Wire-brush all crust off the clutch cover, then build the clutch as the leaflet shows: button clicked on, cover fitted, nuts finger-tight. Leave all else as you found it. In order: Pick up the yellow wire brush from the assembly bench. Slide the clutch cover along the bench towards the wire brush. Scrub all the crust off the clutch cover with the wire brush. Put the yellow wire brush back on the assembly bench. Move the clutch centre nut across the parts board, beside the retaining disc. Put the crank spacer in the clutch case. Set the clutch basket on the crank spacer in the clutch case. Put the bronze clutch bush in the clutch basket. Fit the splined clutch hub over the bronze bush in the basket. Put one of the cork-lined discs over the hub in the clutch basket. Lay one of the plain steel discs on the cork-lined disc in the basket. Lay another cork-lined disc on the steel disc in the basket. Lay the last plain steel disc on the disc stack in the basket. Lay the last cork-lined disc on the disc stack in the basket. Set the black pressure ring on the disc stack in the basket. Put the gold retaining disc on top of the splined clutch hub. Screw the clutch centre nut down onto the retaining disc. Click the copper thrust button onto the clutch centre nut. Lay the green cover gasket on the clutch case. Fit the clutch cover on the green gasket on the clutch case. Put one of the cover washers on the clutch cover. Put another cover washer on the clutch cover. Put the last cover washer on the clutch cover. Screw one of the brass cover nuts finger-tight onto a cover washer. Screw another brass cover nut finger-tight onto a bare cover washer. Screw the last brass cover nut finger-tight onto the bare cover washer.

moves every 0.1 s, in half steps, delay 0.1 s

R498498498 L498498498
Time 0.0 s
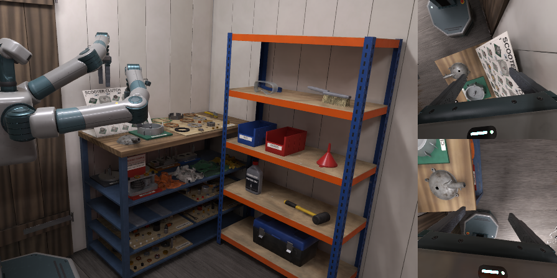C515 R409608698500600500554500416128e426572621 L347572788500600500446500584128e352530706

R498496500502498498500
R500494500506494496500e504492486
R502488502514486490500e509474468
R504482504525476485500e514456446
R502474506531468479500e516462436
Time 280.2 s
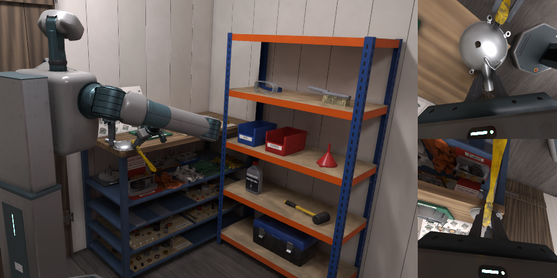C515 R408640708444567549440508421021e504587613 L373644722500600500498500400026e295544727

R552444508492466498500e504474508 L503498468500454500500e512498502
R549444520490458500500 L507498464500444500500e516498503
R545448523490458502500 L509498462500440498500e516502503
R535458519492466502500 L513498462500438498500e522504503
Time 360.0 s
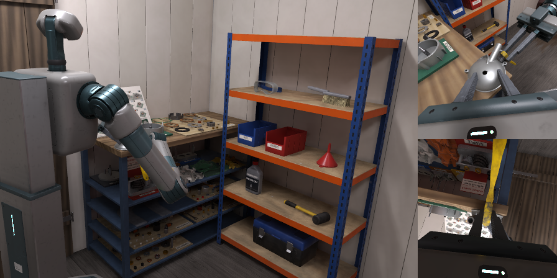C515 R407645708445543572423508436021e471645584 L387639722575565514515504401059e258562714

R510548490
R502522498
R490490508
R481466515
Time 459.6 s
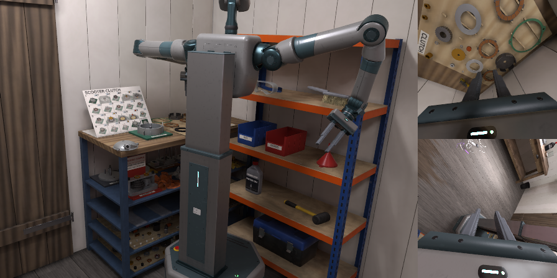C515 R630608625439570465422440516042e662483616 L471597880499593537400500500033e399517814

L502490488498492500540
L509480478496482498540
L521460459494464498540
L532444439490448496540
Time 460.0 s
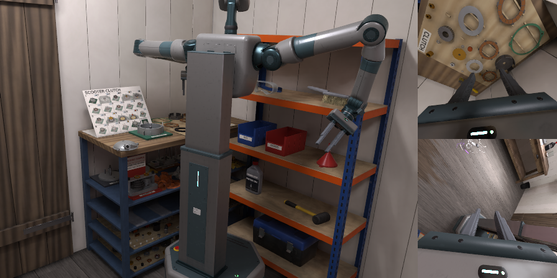C515 R630608624439571465422440516042e662482616 L471595878498593536400500492087e399516815

L541428423488434496540
L543420415488426498500
L545416413490424500500
L545418413492424502500e566446556
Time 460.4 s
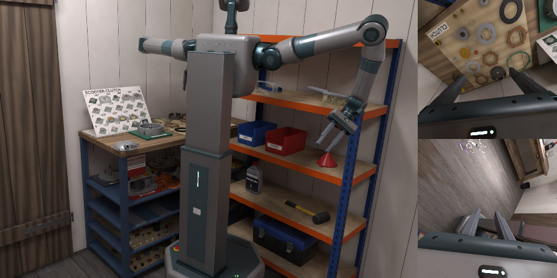C515 R630608624439571465422440516042e662482616 L479583865487595527412501453128e405512821

L543420415494426502500e572444552
L537426421494432504500e569442544
L528442439496446504500
L517460459498464504500
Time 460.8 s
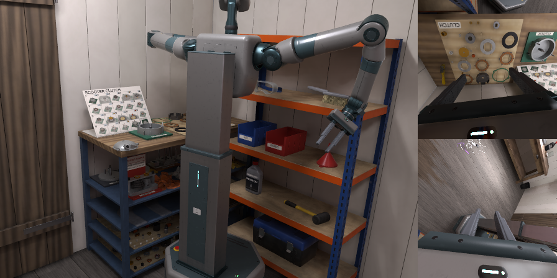C515 R630608624439570464422440516042e662482616 L487569850476596515441498419128e417502831

L509480476498480502500
hold
hold
hold
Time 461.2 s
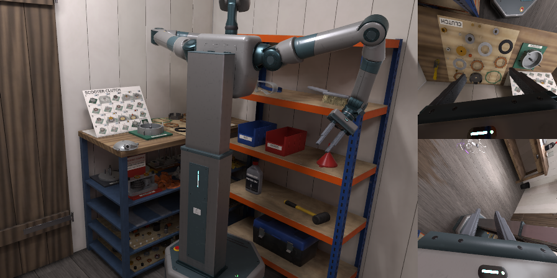C515 R630608624439570465422440516042e662482616 L489565847473596511451497413128e422498834

hold
L500514492498504498460
L501536482496506496460
L503570466494510492460
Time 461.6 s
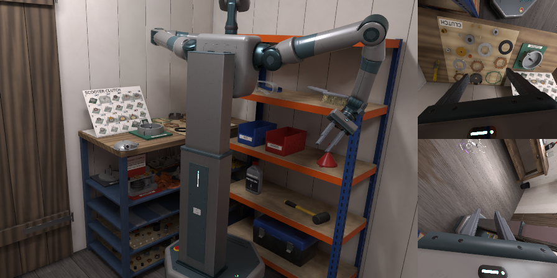C515 R630608624439571465422440516042e662482616 L489567846474596511450496413095e422499834

L506600452492512488462
L506622442490516486500
L508632436489518484500e484546493
L508634436489518484500e488544496
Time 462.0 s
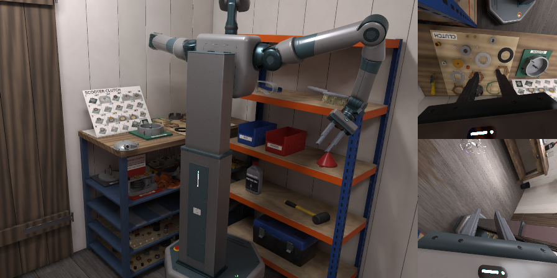C515 R630608624439571465422440516042e662482616 L491586838481598508443496418050e420506833

L510634436491518484500e494546500
L510636440491518482500e498546502
L510638444491518482500
L508634452493518484500
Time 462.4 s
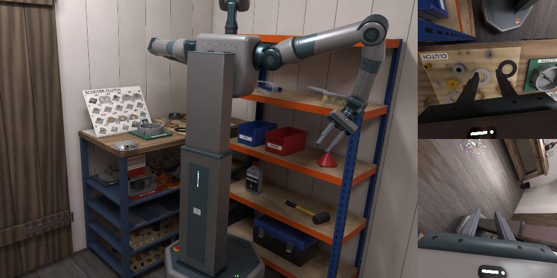C515 R630608624439571465422440516042e662482616 L493611827491600503434497425050e419514833

L505626458494514486500
L503600470496510490500
L501570480e508540502
L500536490498502496500e498528496
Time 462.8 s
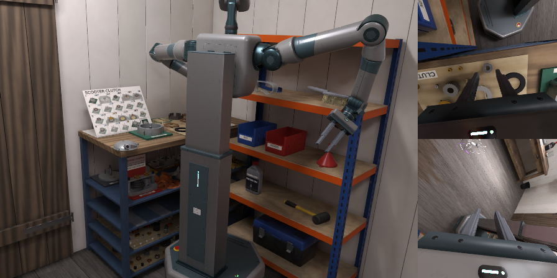C515 R630608624439571465422440516042e662482616 L494632820499600500428499431050e422523835

L498514494e498514496
L498502498500500498500
hold
hold
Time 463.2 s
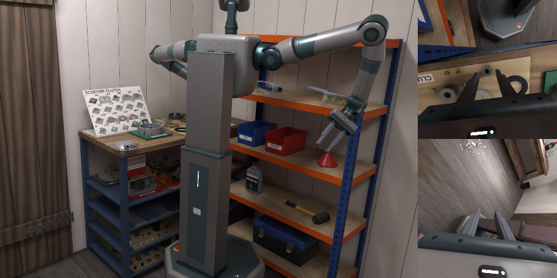C515 R630608624439571465422440516042e662482616 L494635819500600500427500431050e422526834

hold
hold
hold
L498500502
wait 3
L498510498
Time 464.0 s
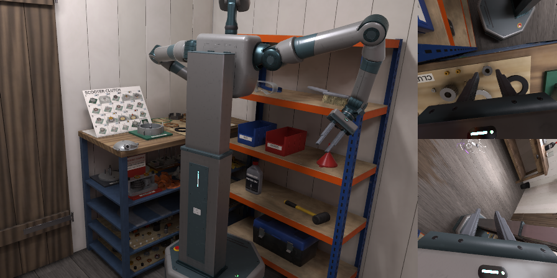C515 R630608624439571465422440516042e662482616 L494636819500600500427500431050e422526834

L498522498
L498536498
L498542500
L500534498
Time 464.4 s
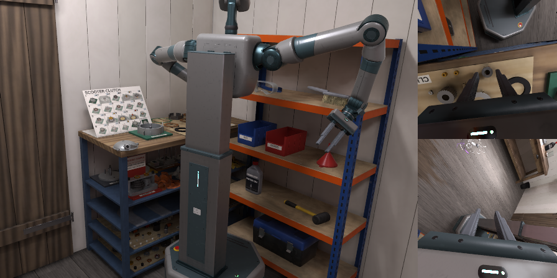C515 R630608624439571465422440516042e662482616 L494640819500600500427500431050e423528835

L498520500
L498508498
hold
hold
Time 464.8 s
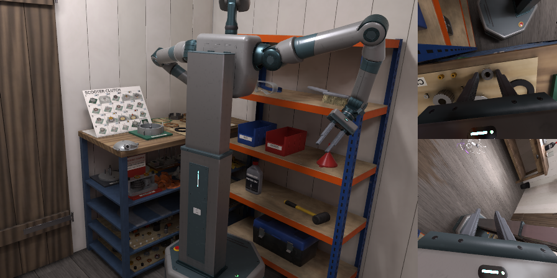C515 R630608624439571465422440516042e662482616 L494644819500600500427500431050e425530836

hold
L498498500500500500460
L498498500500500500460
L498500500500500500460
L498500500500500500490
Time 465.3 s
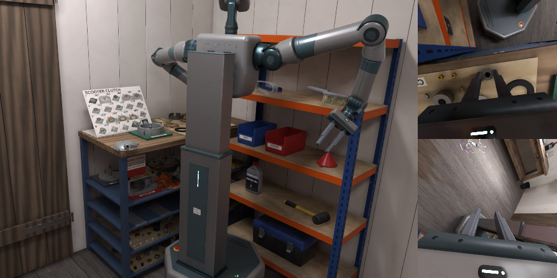C515 R630608624439571465422440516042e662482616 L494644819500600500427500431035e425530836

L498500498500500500490
L498500498500500500490
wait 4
L498490500
L496480500
L486458506
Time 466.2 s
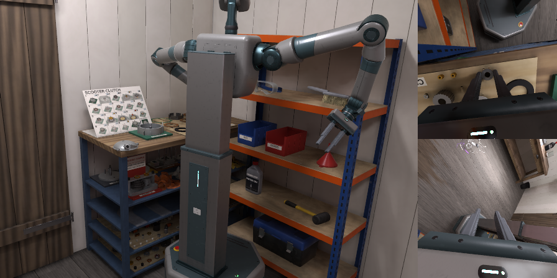C515 R630608624439571465422440516042e662482616 L494643819500600499427500431035e425530836

L468442511
L437432520
L409432525
L385442522
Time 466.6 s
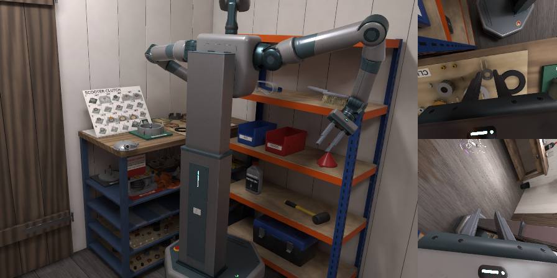C515 R630608624439570465422440516042e662482616 L487633822500600500427500431035e415525830

L373452514
L368460504
L368464494e399488349
L369470478
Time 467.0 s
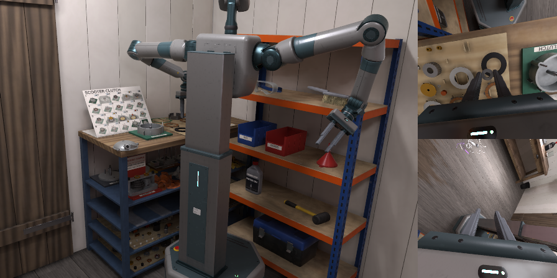C515 R630608624439571465422440516042e662482616 L464624824500600499427500431035e393519807

L371480462
L374492446e441480346
L378502434e453476346
L386508422e467474353
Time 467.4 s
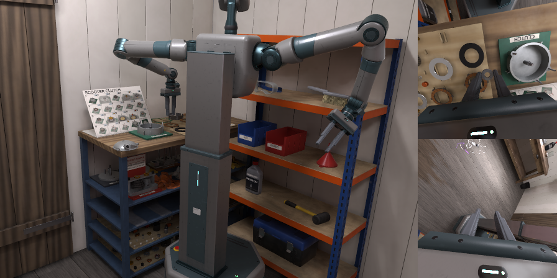C515 R630608624439571465422440516042e662483616 L441621817500600500427500431035e379517778

L393510414e477464357
L403512409e486460365
L415512411e494460378
L436510426e501470410
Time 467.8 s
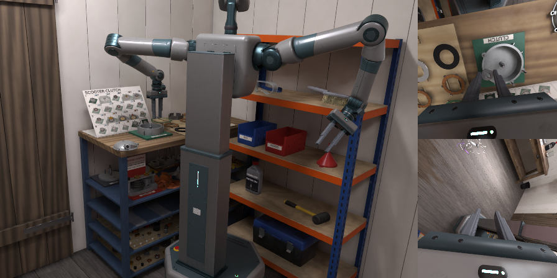C515 R630608624439571465422440516042e662483616 L422623801500600500427500431035e374511751

L458506449
L479502473
L492502492
L498500500
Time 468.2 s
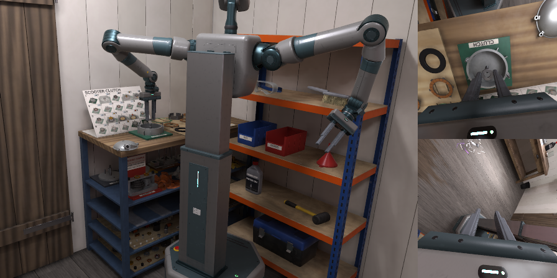C515 R630608624439571465422440516042e662482616 L415624792500600500427500431035e374507738

hold
hold
L500504500
L500512500
L500522500
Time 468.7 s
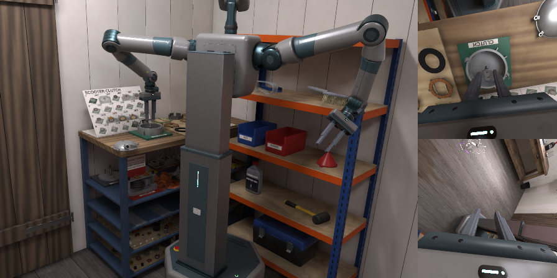C515 R630608624439571465422440516042e662483616 L415625792500600500427500431035e374506738

L502530500
L502536502e496526508
L500538502
L500542500
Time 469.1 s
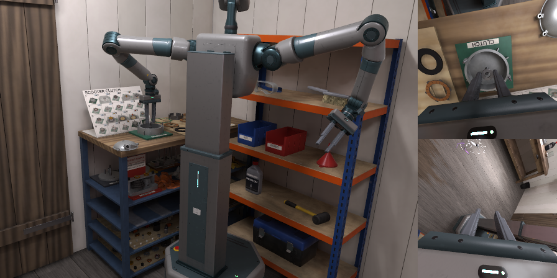C515 R630608624439571465422440516042e662482616 L415630792500600499427500431035e374510740

L500546500
L500548500
L498546500e500536508
L498534500e500526506
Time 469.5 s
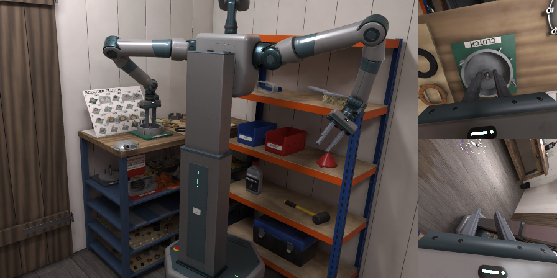C515 R630608624439571465422440516042e662482616 L415638792500600500427500431035e374515744

L498520500
L498508500
hold
hold
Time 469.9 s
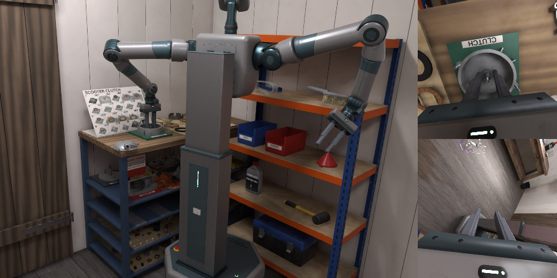C515 R630608624439571465422440516042e662483616 L415643792500600500427500431035e374519745

L498502500500500500514
L498502500500500500511
L504502504
hold
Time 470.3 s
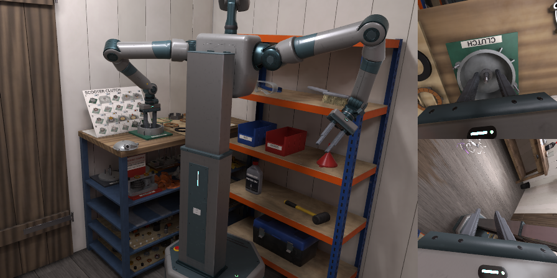C515 R630608624439571465422440516042e662483617 L415643792500600500427500431046e374519744

L502500502500500500500
L500490500
L500478500
L500452500
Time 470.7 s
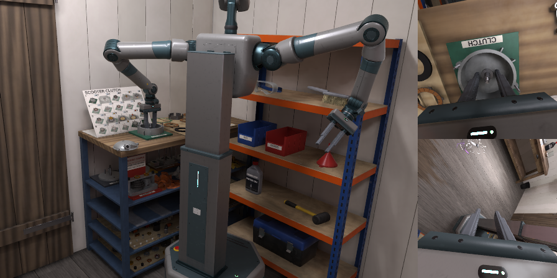C515 R630608624439571465422440516042e662483616 L415642792500600500427500431046e374519744

L500432500e501454476
L500418500e503448470
L500418498e503448464
L500434498
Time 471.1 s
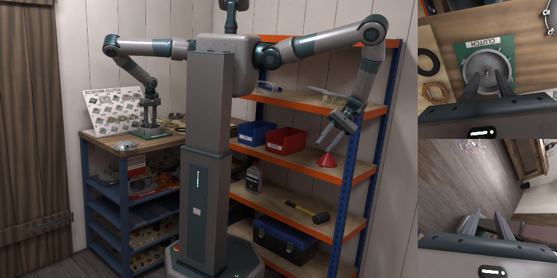C515 R630608624439571465422440516042e662482616 L415632792500600500427500431046e374511741

L500456502500500500520
L502478514500502500500
L507490534500504500500
L516494567500510500500e498510566
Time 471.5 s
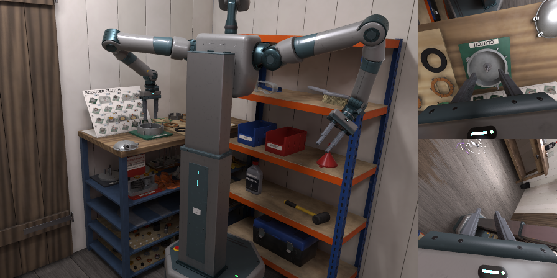C515 R630608624439571465422440516042e662483616 L415622793500600500427500432066e375505738

L525496597500514500500e499520594
L532494619500518500500e504528614
L536494627500518500500e510528620
L536494631500518500500e518524625
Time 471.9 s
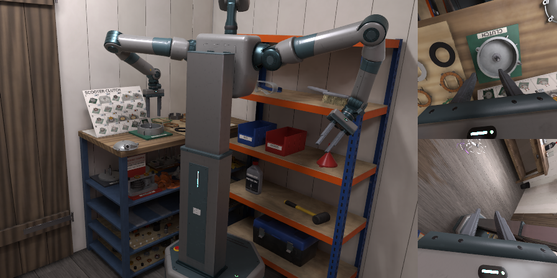C515 R630608624439571465422440516042e662483616 L419621808500600500422500437066e374508753

L536496631500518500500e524524623
L536502631500520500500e530522621
L536508631502520500500e536524617
L536514631502520500500e544524616
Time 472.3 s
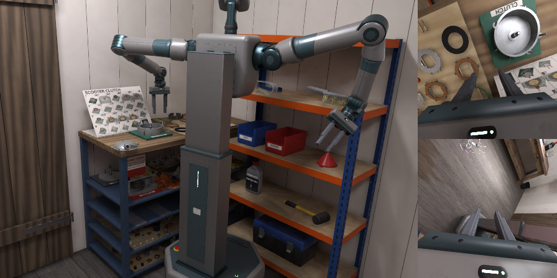C515 R630608624439571465422440516042e662482616 L425621832500600499415500447066e378512775

L536518631502518500500
L536520629502518500500
L534520627502518500500
L534520627502520500500
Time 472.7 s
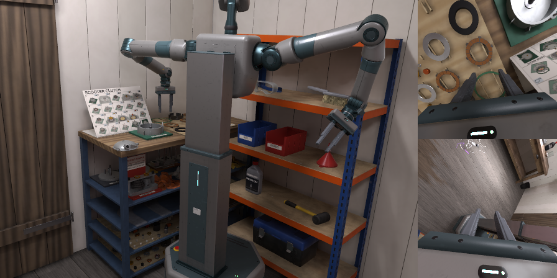C515 R630608624439571465422440516042e662483616 L432624856500600499409500458066e387517797

L536520629502520500500
L536520629502518500500
L534522627502518502500e591520597
L532522621502514502500
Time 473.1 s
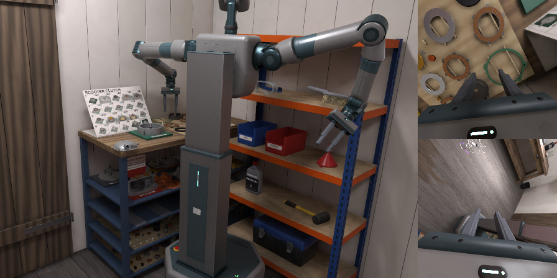C515 R630608625439571465422440516042e662483616 L438628880501600499405500469066e401520816

L530518613504512502500
L521514587
L514510558
L505504528502500500500
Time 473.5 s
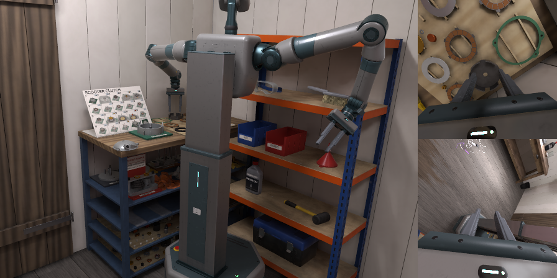C515 R630608625439571464422440517042e662482616 L444632901500600499403500477066e417525831

L500500510
hold
hold
hold
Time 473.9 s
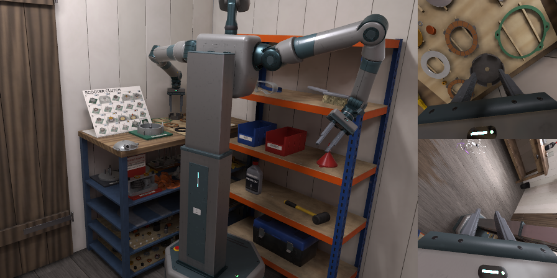C515 R630608624439571465422440516042e662482616 L445633905500600499403500477066e421526834

L500508498
L500516498
L500530496
L498538496
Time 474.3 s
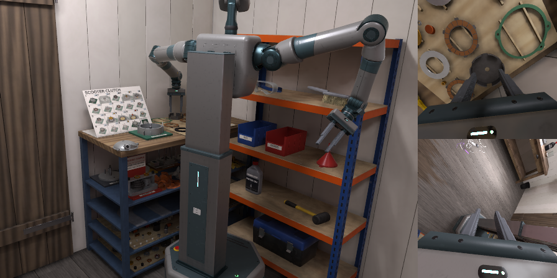C515 R630608624439571465422440516042e662482616 L445634905500600500403500477066e421527834

L500538496
L498532498
L500520498
L500512498
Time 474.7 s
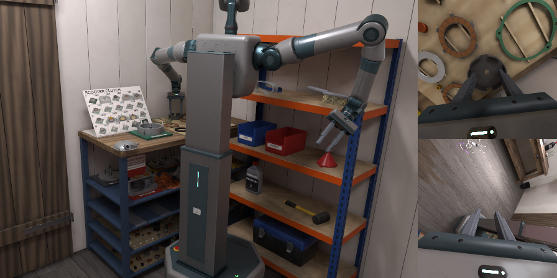C515 R630608625439571465422440516042e662482616 L445641905500600500403500477066e424530835

hold
L500500500502500500521
hold
L498498498
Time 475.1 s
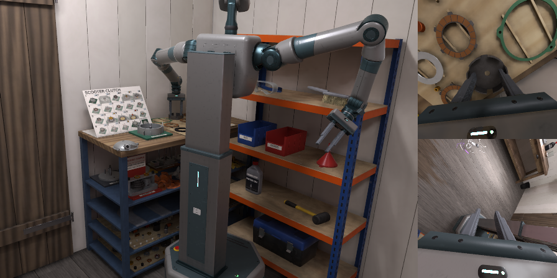C515 R630608624439571465422440516042e662482616 L445643905500600500403500477078e424531835

L498498498500500500500
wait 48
L500488498
L498476494
L495454478
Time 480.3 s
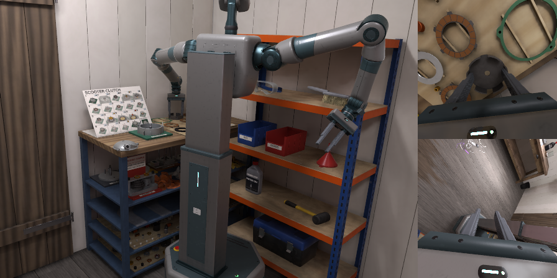C515 R630608625439571465422440516042e662482616 L445643905500600500403500477082e424531835

L488438452
L477434417
L470440387
L464452367
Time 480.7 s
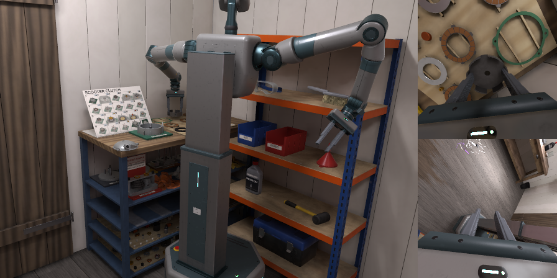C515 R630608625439571464422440517042e662482616 L443634898500600500403500477082e414525829

L463462359
L463468357
L463470355
Re500502498 L463470355e424480383
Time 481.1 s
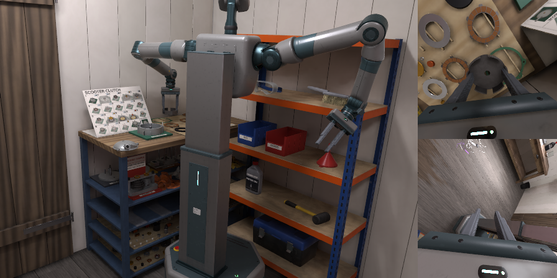C515 R630608624439571465422440516042e662482616 L436627873500600501403500477082e396519810

L461472353e430484378
L463474353e438484374
L461476353e448476374
L461482355e456470375
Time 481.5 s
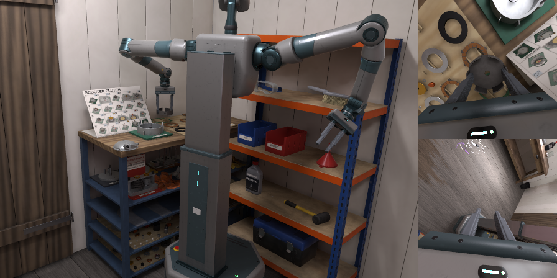C515 R630608625439571464422440516042e662483616 L429623847500600501403500477082e383515788

L461488355e464470373
L461496353e472470371
L461498353e480468369
L463500357e488466372
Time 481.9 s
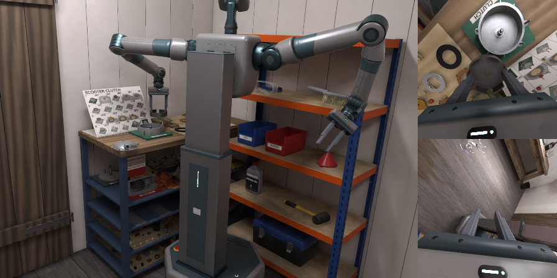C515 R630608624439571465422440516042e662483616 L422621821500600501403500477082e376510765

L464500367e496464378
L473500395e501470404
L480498427e504478434
L491498464
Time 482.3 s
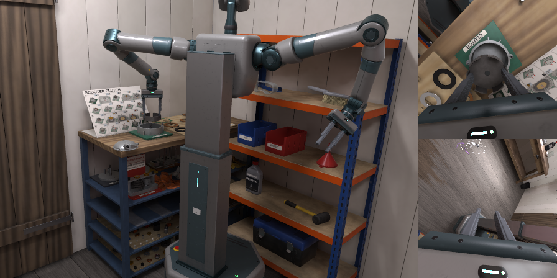C515 R630608624439571465422440516042e662483616 L416622797500600501403500477082e374504742

hold
hold
hold
hold
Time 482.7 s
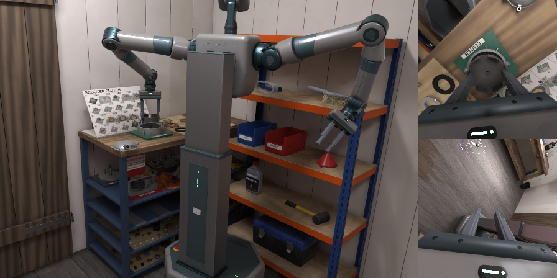C515 R630608624439571465422440516042e662483616 L415622792500600500403500477082e375503738

hold
L500500500
L500506500
L500518500
L500526500500502500500
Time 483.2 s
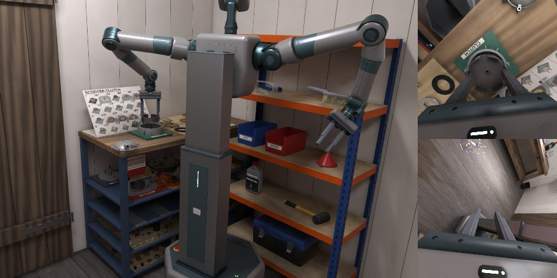C515 R630608624439571465422440516042e662483616 L415623792500600500403500477082e375504739

L502530500
L502532502e498526514
L502536500e498530512
L500542500e498534512
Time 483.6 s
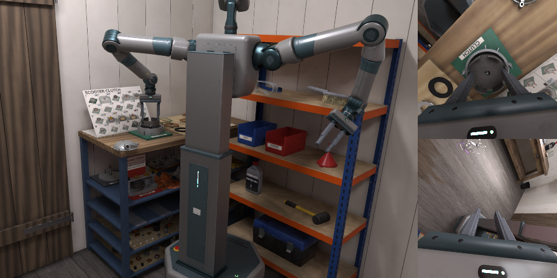C515 R630608624439571465422440516042e662483616 L415629792500600500403500478082e374507741

L500542498e499530518
L500538500e499526518
L500528498
L500516498
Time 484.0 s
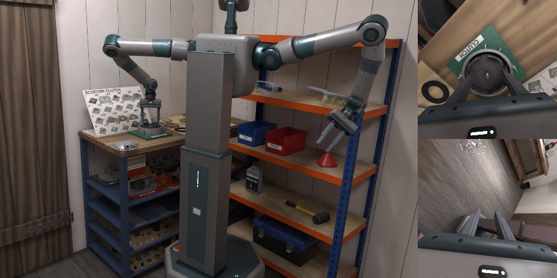C515 R630608624439571465422440516042e662483616 L415637793500600500403500478082e374513744

hold
hold
hold
L500498498500500500490
L500498498500500500490
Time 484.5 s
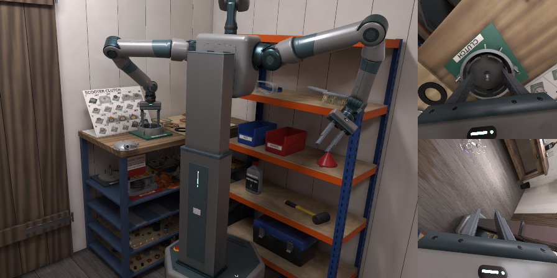C515 R630608624439571465422440516042e662483616 L415639793500600500403500478082e374515745

L500498498500500500490
L500498500
L500494500
L500486502
